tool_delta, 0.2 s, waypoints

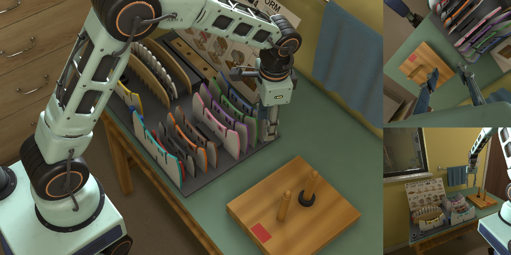R 167 957 740, 0 100 0, -16 0 99, 54. Base. Camera 1195, -1 80 61, 100 1 0

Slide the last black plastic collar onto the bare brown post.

R564579519500500495500 B500500500
